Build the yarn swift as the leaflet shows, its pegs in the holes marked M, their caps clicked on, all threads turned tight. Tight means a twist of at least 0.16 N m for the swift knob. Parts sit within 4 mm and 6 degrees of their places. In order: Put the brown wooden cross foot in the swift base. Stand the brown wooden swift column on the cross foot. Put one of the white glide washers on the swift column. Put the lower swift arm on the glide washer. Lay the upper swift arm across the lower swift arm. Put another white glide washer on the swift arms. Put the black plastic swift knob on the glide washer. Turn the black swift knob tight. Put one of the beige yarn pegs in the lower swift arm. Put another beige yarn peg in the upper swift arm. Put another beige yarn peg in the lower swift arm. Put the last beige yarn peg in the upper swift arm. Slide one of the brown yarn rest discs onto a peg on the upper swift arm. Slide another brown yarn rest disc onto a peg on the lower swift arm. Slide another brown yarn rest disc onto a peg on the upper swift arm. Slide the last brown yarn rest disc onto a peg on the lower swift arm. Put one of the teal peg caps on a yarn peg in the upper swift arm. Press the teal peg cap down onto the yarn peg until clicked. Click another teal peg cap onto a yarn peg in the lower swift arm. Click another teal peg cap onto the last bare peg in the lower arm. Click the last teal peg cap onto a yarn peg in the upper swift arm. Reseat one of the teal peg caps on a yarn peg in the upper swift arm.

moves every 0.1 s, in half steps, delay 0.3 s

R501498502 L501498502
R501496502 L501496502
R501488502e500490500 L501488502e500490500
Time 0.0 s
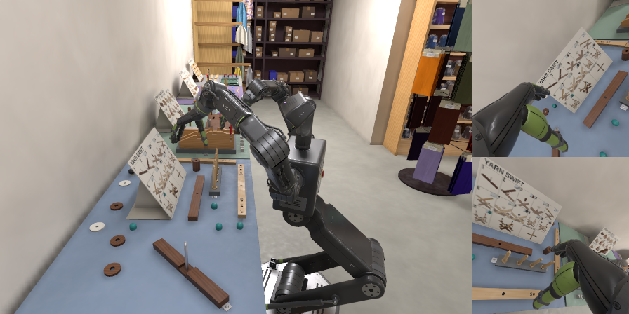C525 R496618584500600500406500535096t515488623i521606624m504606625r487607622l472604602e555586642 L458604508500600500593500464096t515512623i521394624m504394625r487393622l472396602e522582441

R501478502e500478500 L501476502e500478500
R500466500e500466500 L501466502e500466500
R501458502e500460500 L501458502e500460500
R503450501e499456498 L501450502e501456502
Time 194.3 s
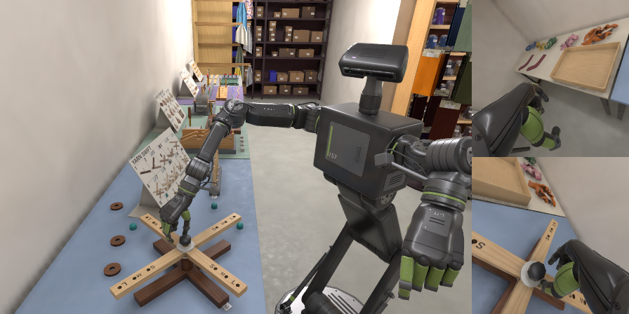C525 R455659439500600500430500429023t512519624i515571625m506543574r490540566l479539559e498581523 L571601341500600501556500583038t515489614i515417615m506457574r490460566l479461559e652590363

R523496473t509505501i500501501
R542496511t510509500
R547496543500498500500t507510499
R516498541t500502500e498482532
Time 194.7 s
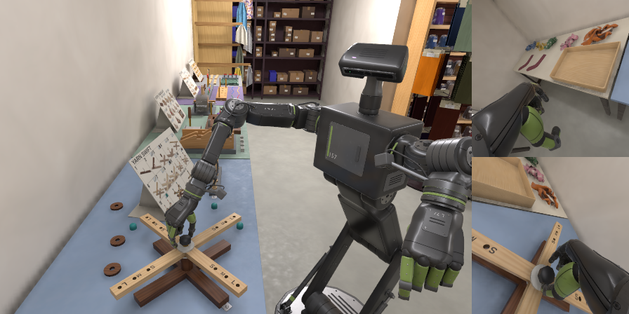C525 R459659435500600500430500429033t510511625i515574625m506543574r490540566l479539559e498580519 L571600342500600500557500582038t515489614i515417615m506457574r490460566l479461559e652590363

R485498524t497499500
R471500527i499494499
R468500536i499493499
R473502545i498491499
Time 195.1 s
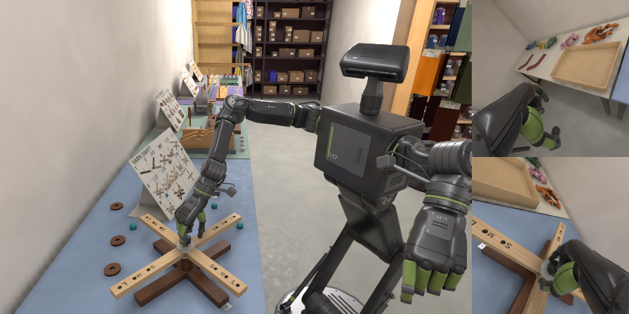C525 R466659439500600499431500427026t518520624i516580626m506543574r490540566l479539559e498577525 L572601341500600501556500583038t515489614i515417615m506457574r490460566l479461559e652590363

R478502533i498487498
R465500491500500500500i500487498
R455496456
R470498462i500502501
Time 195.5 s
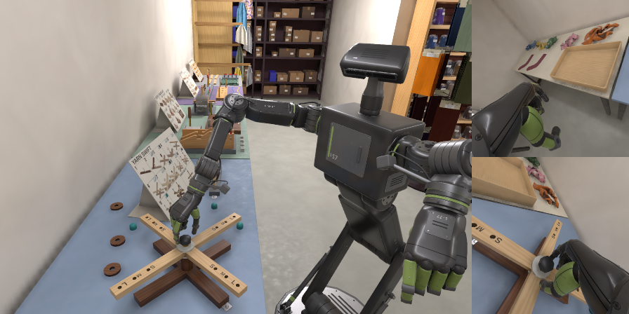C525 R460659445500600500431500428027t516519624i514579626m506543574r490540566l479539559e497577530 L571601341500600501557500583038t515489614i515417615m506457574r490460566l479461559e651590363

Ri500504501
Ri500504501
hold
R505498502
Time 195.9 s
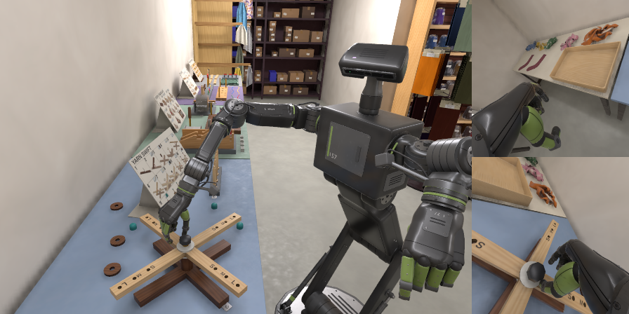C525 R453659439501600500431501428025t515517625i515572625m506543574r490540566l479539559e498581522 L571601341500600501556500583038t515489614i515417615m506457574r490460566l479461559e652590363

R517498500t501503500
R528498495
R533498486500498500500
R532498476t505501500
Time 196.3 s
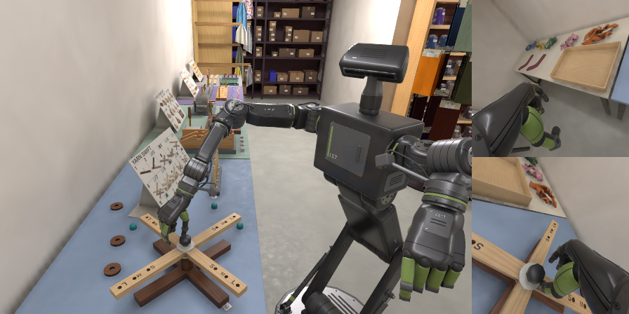C525 R453659439500600500431500428026t514518625i515574625m506543574r490540566l479539559e498581522 L571600342500600500557500583038t515489614i515417615m506457574r490460566l479461559e652590363

R526498466t509501500
R527496474t511504500
R548496509t516508500
R551496537t515511500e493490549
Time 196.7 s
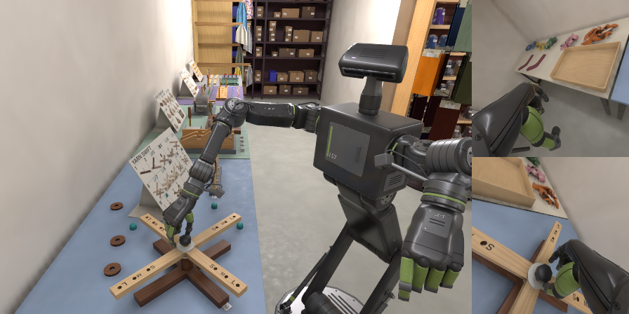C525 R458659437500600501432500427029t506515624i515574625m506543574r490540566l479539559e498580520 L571600342500600500557500582038t515489614i515417615m506457574r490460566l479461559e652590363

R517498538500500500500t502503500e493506542
R483500525t496499501e497510516
R469502526
R467502534t496498500i499493499
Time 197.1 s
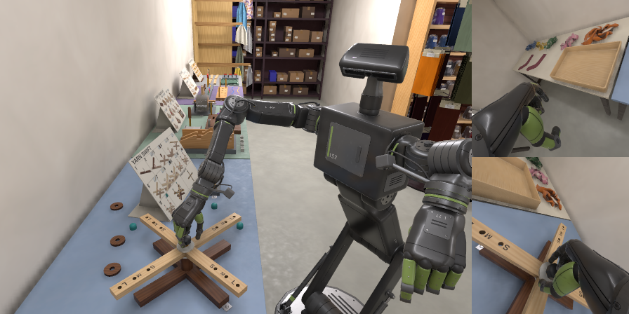C525 R466659438500600500432500427025t521521624i515579626m506543574r490540566l479539559e498578526 L572601341500600501556500583038t515489614i515417615m506457574r490460566l479461559e652590363

R473502545i498492499
R478502535i498488499
R465500491500500500500i500487499
R457496455i500492499
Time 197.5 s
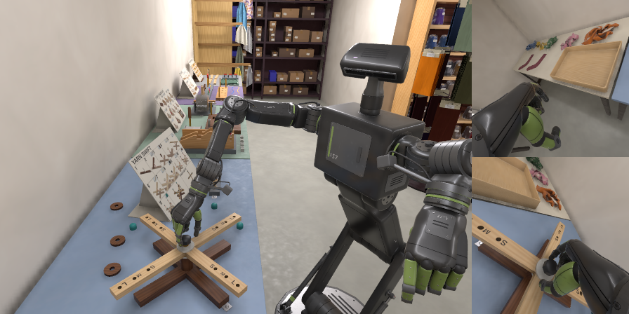C525 R461659442500600499433500426029t515519625i516582626m506543574r490540566l479539559e497579529 L571601341500600501556500583038t515489614i515417615m506457574r490460566l479461559e652590363

R486498460i500501500
R517500482i500504501
R532498487
R531498479498498501500t505501500
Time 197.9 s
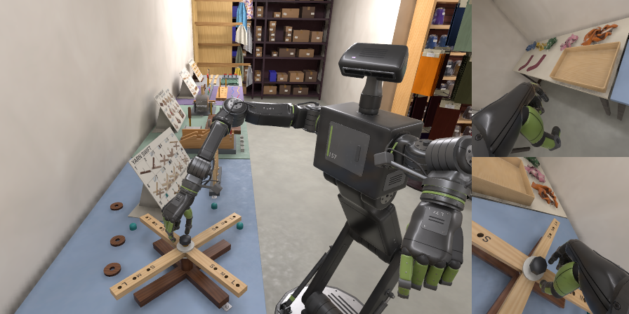C525 R454659439501600500433500426023t515519624i515570625m506543574r490540566l479539559e498582523 L571600342500600500557500582038t515489614i515417615m506457574r490460566l479461559e652590363

R524496471t508502501i500501500
R518496473t510505501
R516496497t511509500
R510498522500500500500t508512499
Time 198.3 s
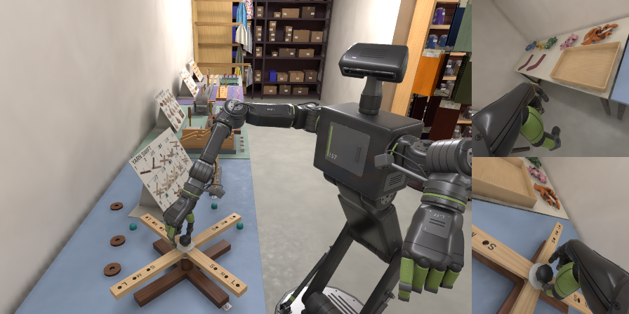C525 R458660436500600500433500426030t508513624i515574626m506543574r490540566l479539559e498581521 L571600342500600500557500582038t515489614i515417615m506457574r490460566l479461559e652590363

R499498534t504509499
R491498530t500504500
R492498520t496499500
Rt495497500
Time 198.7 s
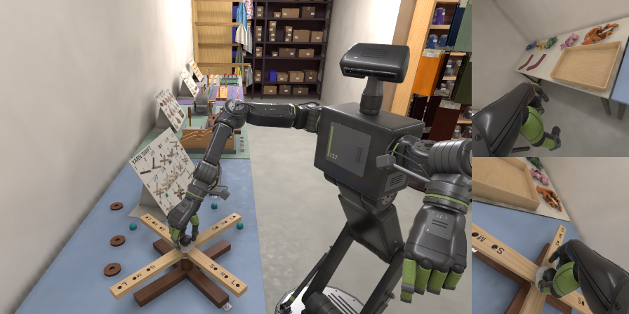C525 R461659436500600500434500425023t519521624i515575626m506543574r490540566l479539559e498580523 L571601341500600501556500583038t515489614i515417615m506457574r490460566l479461559e652590363

R503498501t495497500
Rt498498500
Rt499504500i500494500
Rt500505500
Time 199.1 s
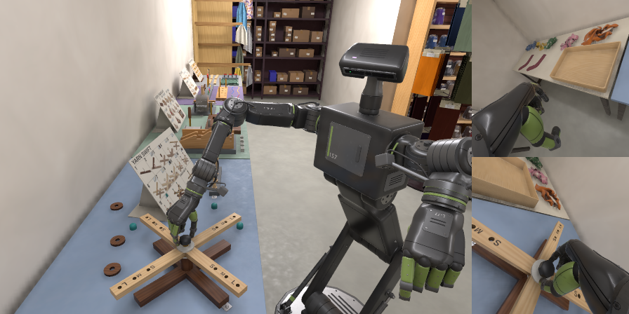C525 R460659439500600500433500425023t516520624i515575626m506543574r490540566l479539559e497580525 L571600341500600500557500582038t515489614i515417615m506457574r490460566l479461559e652590363

Ri500494500
Rt500501500i500500499
Rt501510498i502486497m500500499
Rt502526492i504471490m500500497r500500497l500501498
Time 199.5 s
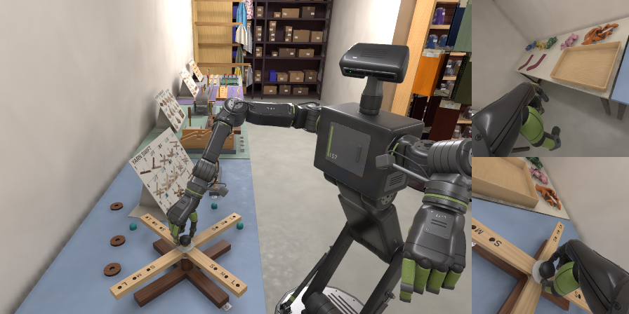C525 R460659439500600500433500425020t515523624i515572626m506543574r490540566l479539559e497580525 L571601341500600500556500583038t515489614i515417615m506457574r490460566l479461559e652590363

Rt504539484i507459482l501500497
Rt504539483i507459481m500500497r500500497l501500497
Rt505539483m500500497r500500497l501501498
Rm500500497l501500498
Ri507459481m500500497r500500497l500500498
Rm500500497l500500498
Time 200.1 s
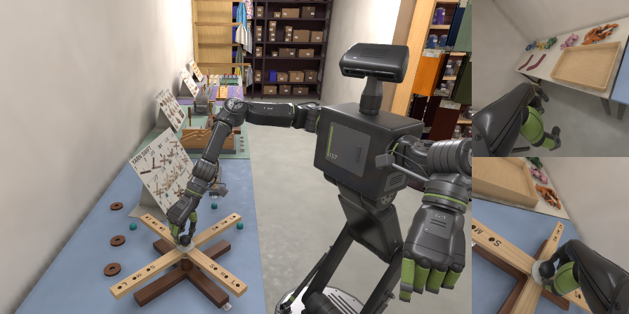C525 R460660439500600500433500425016t515526624i515570625m507543571r490540562l479539556e497580525 L571601341500600500556500583038t515489614i515417615m506457574r490460566l479461559e652590363

Rm500500497r500501497l500500498
hold
Rm500500497r500501498l500501498
hold
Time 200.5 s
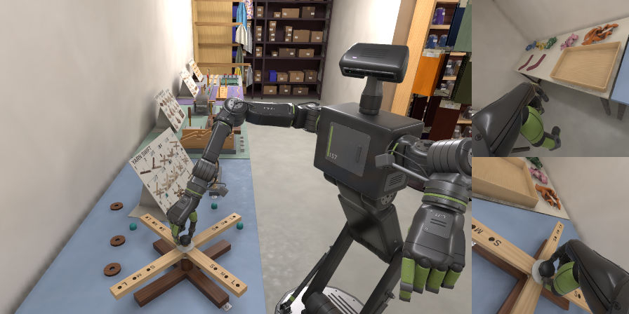C525 R460659439500600500433500425016t515526624i515571625m507543567r490540559l479540554e497580525 L571601341500600500557500583038t515489614i515417615m506457574r490460566l479461559e652590363

R503496501
Rm500501499r500501499l500501499
hold
hold
R503496501500520500500m500501500r499501499
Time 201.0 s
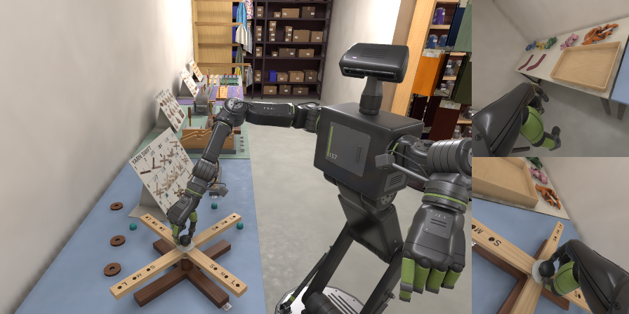C525 R460659439500600500433500426017t515526624i515571625m507544563r490542557l478541551e498580525 L571601341500600500556500583038t515489614i515417615m506457574r490460566l479461559e652590363

R503496501500540500500
R501496502500550500500
R501496504500552500500
R499496504500552500500e509494463
R500496506500550500500t514538484
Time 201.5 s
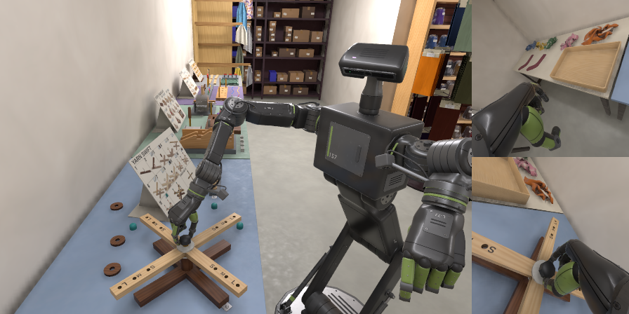C525 R460659439500600500418500443017t509526623i517570625m507545563r490543556l478542551e498579521 L571601341500600500556500583038t515489614i515417615m506457574r490460566l479461559e652590363

R500496506501538502500t517538483
R501498504500500500500
hold
Rt518539483
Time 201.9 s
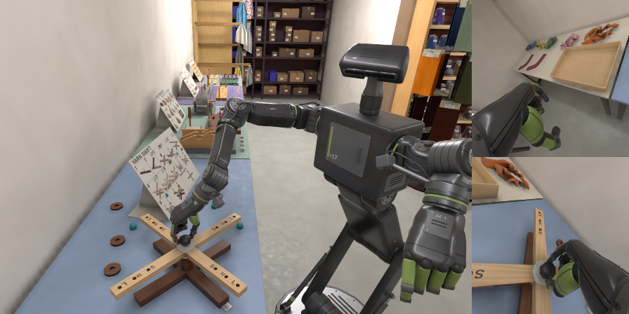C525 R460659438500600499404499473016t506526623i518570625m507545563r490543556l478542551e500578515 L571601341500600501556500583038t515489614i515417615m506457574r490460566l479461559e652590363

hold
hold
Rt517538484i504460482
Rt509519495i501480494
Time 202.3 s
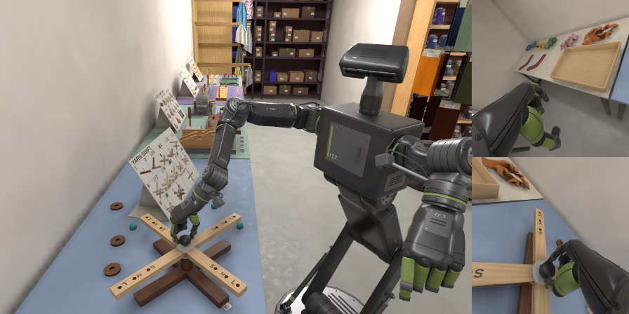C525 R460659439500600499406500467016t508526623i518570625m507545563r490543556l478542551e499578516 L571600341500600500557500582038t515489614i515417615m506457574r490460566l479461559e652590363

R501496504t500499500i500501500
Rt500498500i500502500
Rt500496500i500504500
Rt503490500i499507500m500499503r500499502l500499502
Rt505491500i498508500m500500506r500499504l500499503
Rt505495501i497503500m500500506r501497505l501497504
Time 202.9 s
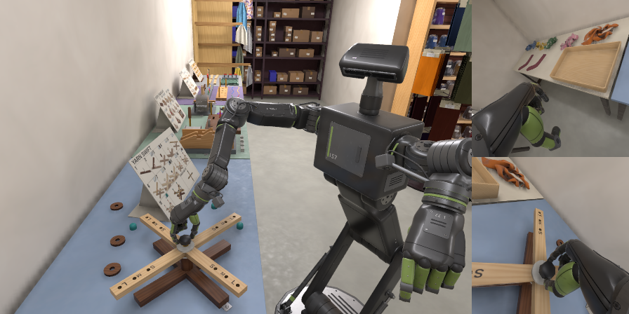C525 R460659439500600499406500467020t508524624i518572625m507545563r490543556l478542551e499578516 L571601341500600500556500583038t515489614i515417615m506457574r490460566l479461559e652590363

Rt504500501i498498500m500500506r500499506l501499505
Rm500499505r500500504
Rt502502500m500499504r500501503l500500503
Rr500500502
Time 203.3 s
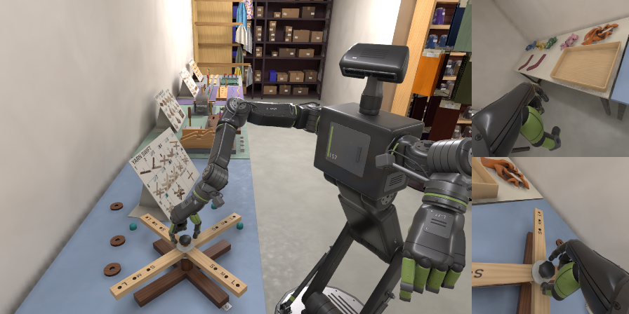C525 R460659439500600499405500467032t513515624i515579625m507545569r490540560l478539554e499578516 L571601341500600500556500583038t515489614i515417615m506457574r490460566l479461559e652590363

Rr500500502l500500502
Rm500500501
R501482502r500500501
R501458502
R501444504
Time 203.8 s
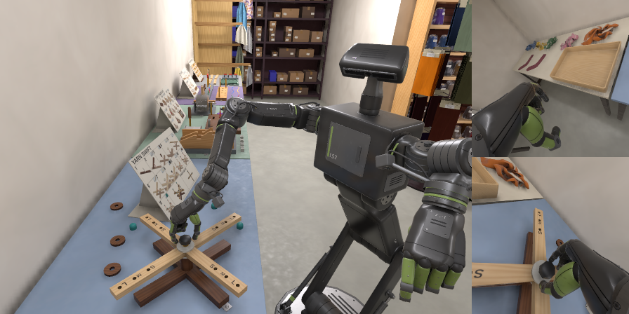C525 R460659439500600499405500467027t515517624i515576625m507543574r490541565l478539559e499578516 L571601341500600500556500583038t515489614i515417615m506457574r490460566l479461559e652590363

R503448503
R501464504
hold
hold
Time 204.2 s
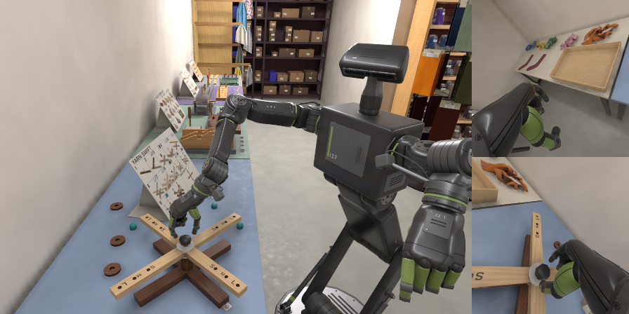C525 R460651439500600499405500467027t515518624i515576625m507543574r490541566l478539559e500573518 L571601341500600500556500583038t515489614i515417615m506457574r490460566l479461559e652590363

hold
hold
Ri500501500
Rt500496501i501505501m499500505
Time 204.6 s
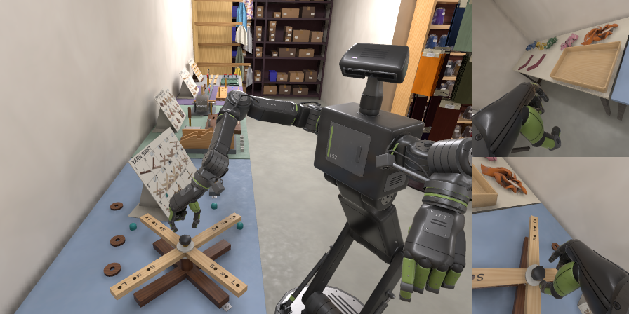C525 R460648439500600499405500467027t515518624i515576625m507543574r490541566l478539559e500572518 L571601341500600500556500583038t515489614i515417615m506457574r490460566l479461559e652590363

Rt500487501i503515501m499503523
Rt500477500i505524500m498525543
Rt500475498i507522498m500557543
Ri506515497m500559526
Rm502535507
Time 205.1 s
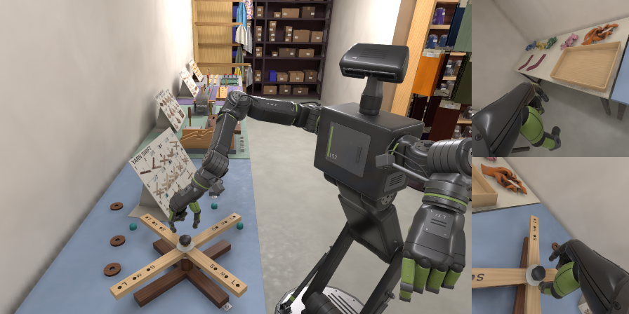C525 R460648439500600499405500467040t515510625i517586627m506544589r490541566l478539559e500572518 L571601341500600500556500583038t515489614i515417615m506457574r490460566l479461559e652590363

Rm501515500
hold
R501498508t500506501i500495500m501492500
R505498532500502500500t500515501i500490500m500488500
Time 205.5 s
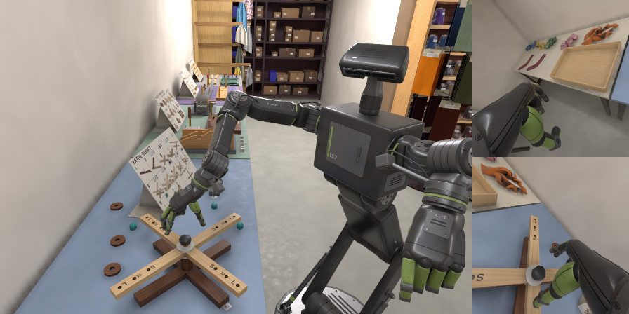C525 R460648439500600499405500467096t515489623i523602625m506602625r490541566l478539559e500572518 L571601341500600500556500583038t515489614i515417615m506457574r490460566l479461559e652590363

R508496561500504500500t500515501m500488500
R510496590500506500500t500512500i501495498m500488500
R512496608500508500500t500511500i501493499m500488500
R513498618500508500500t500513500i500489500m500488500
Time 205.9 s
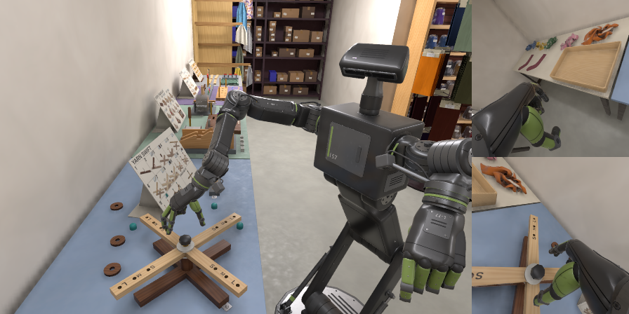C525 R461648443500600500405500468081t515498625i523594627m506595625r490541566l478539559e499571524 L571601341500600501556500583038t515489614i515417615m506457574r490460566l479461559e652590363

R513496618500508500500t500512500i500488500m500488500e508510609
R514498620500508500500t500510500i500488500m500488500
R513498618499508498500t500509500i500488500m500489500e524526614
R513498618501508497500t500508500i500490500m500495500e533532615
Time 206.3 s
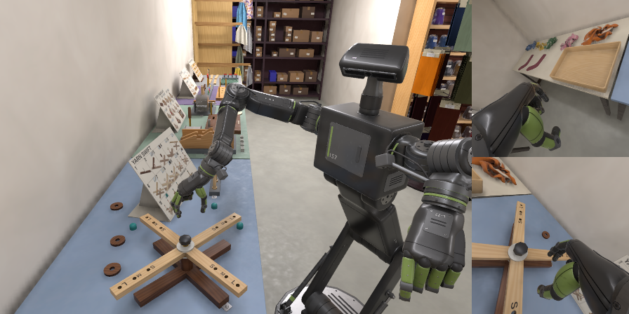C525 R463648466499600499404499474054t515513625i524584625m506581625r490541566l478539559e500570547 L571600341500600500557500582038t515489614i515417615m506457574r490460566l479461559e652590363

R514498620502508499500t500503500i500495500m500497500e545528612
R514498620500506500500t500499500i500499500e556532608
R513498618500508500500t500506498i499496499m500495498r500500499l501500499e567542608
R513496618502508499500t500501500i500499500m500499500r500500501l501500500
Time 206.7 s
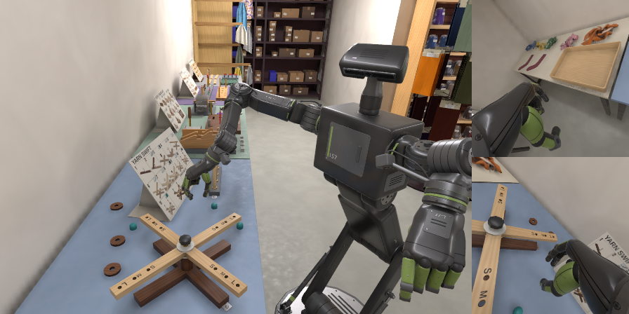C525 R466647491500600499402500480031t515524625i524570625m506570626r490541566l478539559e507576572 L571600341500600501557500583038t515489614i515417615m506457574r490460566l479461559e652590363

R514498620502508499500t501507498i500496499m500497499r500500499l501500499
R513496618500508500500t501511498i500495499m500496499r500500497l500500497
R515498618500508500500t500499500i500501500m500501500r500500501l500500501
R515498618502508499500m500503501r500500502
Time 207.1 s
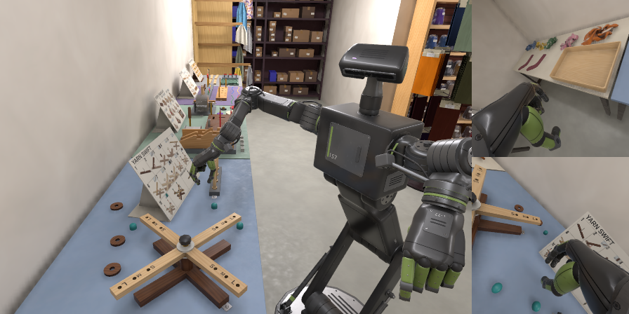C525 R469647517500600499401500485026t515526624i523568625m506567625r490541566l479539559e524585594 L571600342500600500556500583038t515489614i515417615m506457574r490460566l479461559e651591363

R515498618502508499500t499492502r500500502l500500502
R512496616500508500500
R512496616500508500500e591540524
R514498616502508499500e586538517
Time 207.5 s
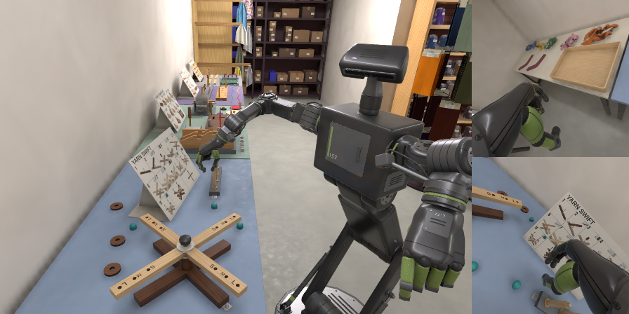C525 R472647542500600499400500491025t515527624i524568625m506567625r490540566l479539560e545596607 L571600342500600500556500583038t515489614i515417615m506457574r490460566l479461559e651591363

R513498612500508500500e573530509
R511498600500506500500
R509500582502506499500
R507512551
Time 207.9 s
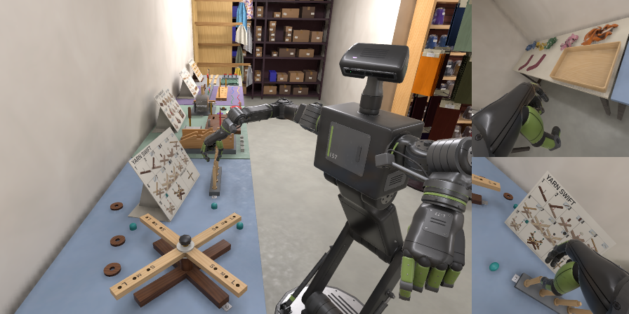C525 R475646567500600499400500497028t515525625i524568625m506568625r490540566l479539560e564604611 L571600342500600500557500583038t515489614i515417615m506457574r490460566l479461559e651590363

R504524524
R500518506
hold
hold
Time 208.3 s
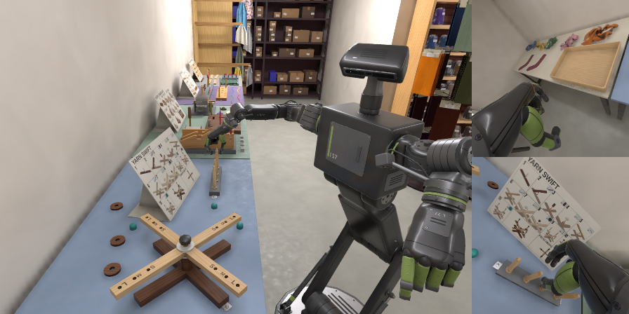C525 R476648582500600500400500500028t515525625i524568625m506568625r490540566l479539560e571605612 L571600342500600500556500583038t515489614i515417615m506457574r490460566l479461559e651590363

R502498499
hold
hold
R499500498e499508498
hold
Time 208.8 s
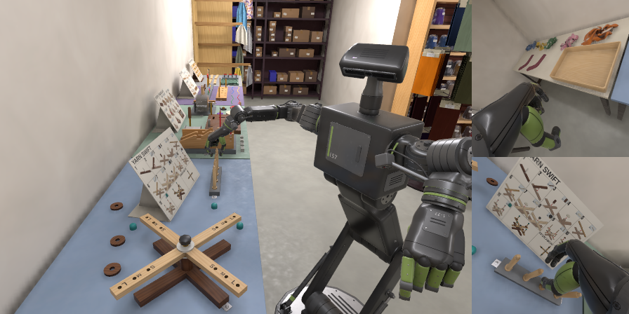C525 R476650582500600500400500500028t515525625i524568625m506568625r490540566l479539560e571605612 L571600342500600500556500583038t515489614i515417615m506457574r490460566l479461559e651590363

hold
hold
R500502500
R497518499
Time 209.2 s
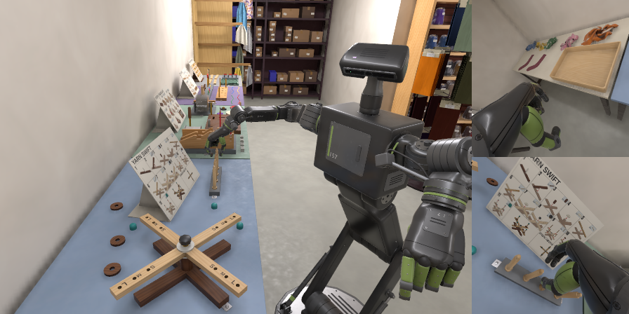C525 R476650582500600500400500500028t515525625i524568625m506568625r490540566l479539560e571606612 L571600342500600500557500583038t515489614i515417615m506457574r490460566l479461559e651590363

R496536499
R497548499
R498550501e497506499
R500540500498502501500e499510498
R500528500e499508498
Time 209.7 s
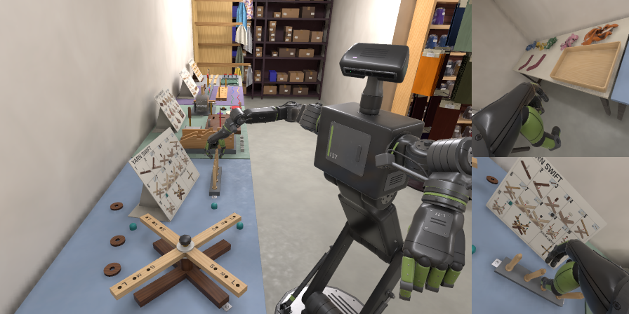C525 R475655582500600500400500500028t515525625i524568625m506568625r490540566l479539560e570605612 L571600342500600500556500583038t515489614i515417615m506457574r490460566l479461559e651590363

R502514499500500500500
hold
hold
Rt500507500i500495500m500494500
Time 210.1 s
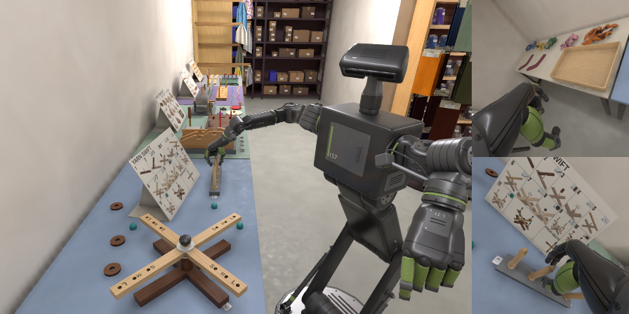C525 R475664582500600499400500501028t515525625i524568625m506568625r490540566l479539560e569607611 L571600342500600500556500583038t515489614i515417615m506457574r490460566l479461559e651590363

Rt500512500i500489500m500488500
Rt500509500i500489500
Rt500505500i500495500m500495500
Rt500502499i500501500
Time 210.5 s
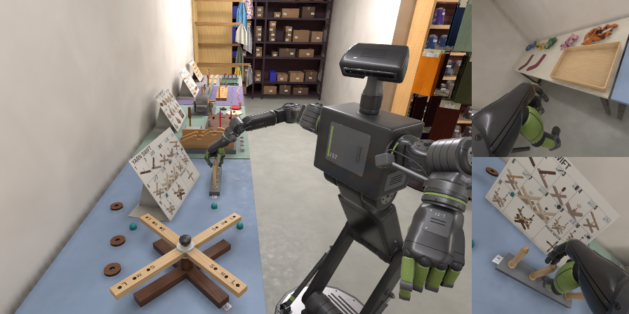C525 R475664582500600500400500501018t515530625i524564625m506563626r490540566l479539560e569607611 L571600342500600500556500583038t515489614i515417615m506457574r490460566l479461559e651590363

Rt501507497i499499499m500498498r500500499l500500499
Rt501511496i499496498m500496497r500500497l500500497
R500498500t501511496i499495498m500495497l501500497
Rt501510497r500500497
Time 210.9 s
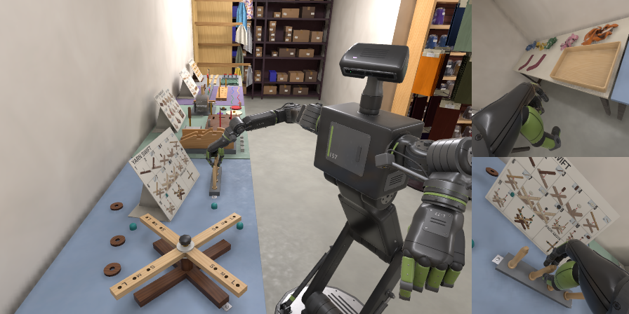C525 R475664582500600500400500501010t515534624i524560625m506559626r490540566l479539559e569607611 L571600342500600500556500583038t515489614i515417615m506457574r490460566l479461559e651590363

Rr500500497l501501498
Rl501500498
Rr500500497l500500498
Rt500509497r500500497l500500498
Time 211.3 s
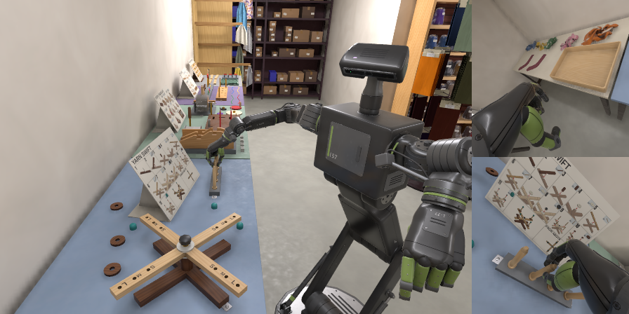C525 R475664582500600500400500501008t515536624i524560625m506558625r490540562l479540556e569607611 L571600342500600500556500583038t515489614i515417615m506457574r490460566l479461559e651590363

R500494500
R502470499r500501497l500501498
R502442499e503494501
R502414499e503496501
R502394499r499501499l500501499e496494501
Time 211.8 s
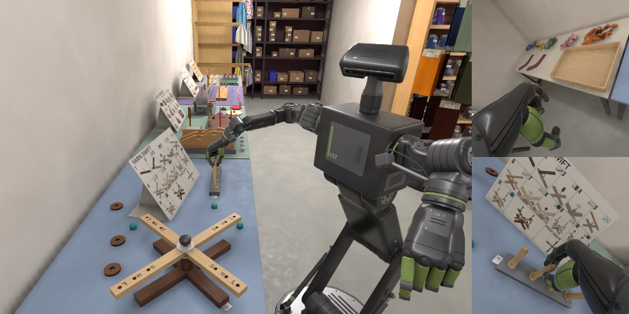C525 R475663582500600500400500501008t515536624i524560625m506558625r490540559l479540553e570606612 L571600342500600500556500583038t515489614i515417615m506457574r490460566l479461559e651590363

R501384496e484488501 L502500499
R501382489e473486501
R504388469i499495499r500502499e461482498
R506398445e450478496
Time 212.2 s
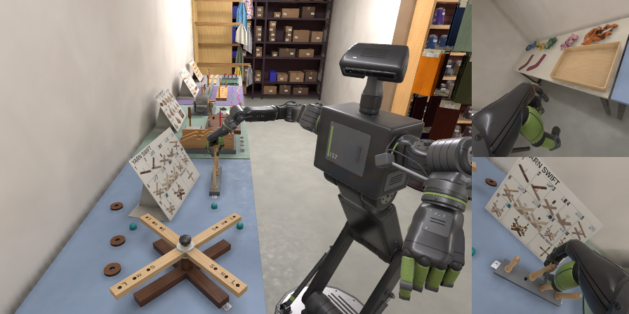C525 R475644582500600500400500501008t515536624i524560625m506558625r490542557l478541552e569605612 L571600342500600500556500583038t515489614i515417615m506457574r490460566l479461559e651590363

R507422417500496500500e442476492
R509448397500494500500e440474491
R512472386500494500500e433470485
R513490384499494498500
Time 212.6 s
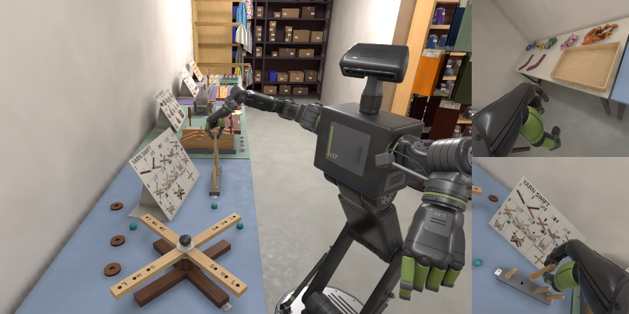C525 R476621574500600500400500501008t515536624i523560625m506558625r490543556l478542551e559600611 L571600342500600500556500583038t515489614i515417615m506457574r490460566l479461559e652590363

R512496382498494501500
R512498382498494501500
R512498382499494498500
R513498384499494498500
